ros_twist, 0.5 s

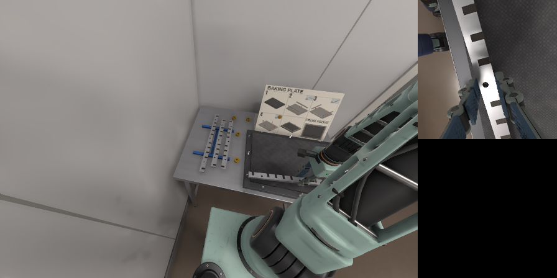R 318 -204 114, -1 1 -100, 100 9 0, 26. Base. Head 12 52. Camera -6 150 715, 60 13 -79, 21 -98 0

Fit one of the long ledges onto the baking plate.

twist: {linear: {x: -0.022, y: -0.056, z: -0.002}, angular: {x: 0.00, y: 0.00, z: -0.15}}
gripper: {position: 0.001}
cmd_vel: {linear: {x: 0.000, y: 0.000}, angular: {z: 0.000}}
head: {pan: 0.00, tilt: 0.00}
